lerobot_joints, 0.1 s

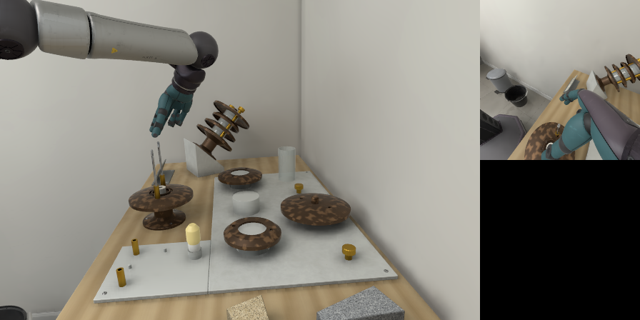R joints -15 68 61 51 -14 92 -54, 409 403 1048, -37 -34 -86, -53 84 -11, 96, tips 15 -12 123, 23 106 124, 6 107 126, -10 40 66, -21 39 60. Torso joints 725. Base. Camera 853 -296 1197, -29 91 -28, 95 29 -5
{"j1.pos": -15.4, "j2.pos": 67.8, "j3.pos": 60.8, "j4.pos": 51.0, "j5.pos": -14.2, "j6.pos": 92.0, "j7.pos": -53.7, "grip.pos": 100, "thumb_x.pos": 15.3, "thumb_y.pos": -11.8, "thumb_z.pos": 123.1, "index_x.pos": 23.5, "index_y.pos": 106.0, "index_z.pos": 123.8, "middle_x.pos": 6.0, "middle_y.pos": 106.5, "middle_z.pos": 125.5, "ring_x.pos": -9.8, "ring_y.pos": 40.4, "ring_z.pos": 65.9, "little_x.pos": -21.1, "little_y.pos": 39.2, "little_z.pos": 59.9, "t1.pos": 725.3, "forward.pos": 0.0, "left.pos": 0.0, "turn_left.pos": 0.0}

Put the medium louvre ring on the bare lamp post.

{"j1.pos": -15.1, "j2.pos": 67.8, "j3.pos": 60.8, "j4.pos": 51.1, "j5.pos": -13.8, "j6.pos": 90.9, "j7.pos": -53.0, "grip.pos": 89, "thumb_x.pos": 15.3, "thumb_y.pos": 3.2, "thumb_z.pos": 125.1, "index_x.pos": 23.5, "index_y.pos": 90.0, "index_z.pos": 125.8, "middle_x.pos": 6.0, "middle_y.pos": 95.6, "middle_z.pos": 125.5, "ring_x.pos": -9.8, "ring_y.pos": 40.4, "ring_z.pos": 65.6, "little_x.pos": -21.7, "little_y.pos": 39.0, "little_z.pos": 59.2, "t1.pos": 725.3, "forward.pos": 0.0, "left.pos": 0.0, "turn_left.pos": 0.0}
